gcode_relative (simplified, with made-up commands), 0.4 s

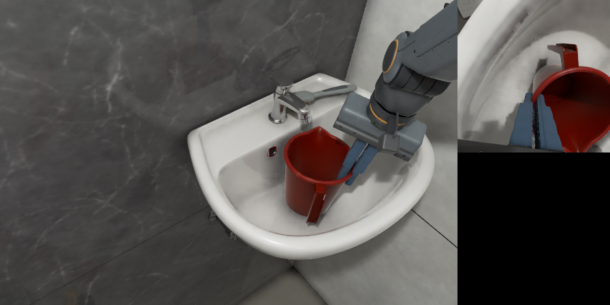R 598 -16 920, 12 11 -99, 47 87 15, 4. Camera 72 251 1543, 68 -6 -73, -5 -100 4

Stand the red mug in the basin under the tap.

G91 G1 X2.9 Y-0.3 Z-4.5 A-0.1 B0.2 C0.1 S44.5
